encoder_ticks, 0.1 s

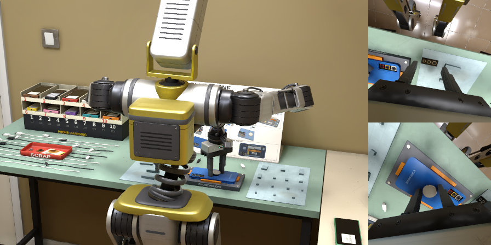R joints 84 34 -112 127 -110 73 -131, 291 -100 40, 0 0 -100, -74 67 0, 41. L joints 72 30 -102 134 -116 86 -76, 238 72 51, 0 0 -100, 4 100 0, 60. Torso joints 420. Base. Camera -1453 -405 871, 91 22 -34, 24 -97 1
3006,2435,769,3492,796,2878,555,41,2866,2384,889,3571,731,3032,1188,60,420,0,0,2048

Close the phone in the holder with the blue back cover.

2991,2431,759,3478,780,2868,553,41,2867,2385,890,3570,733,3031,1186,60,419,0,0,2048
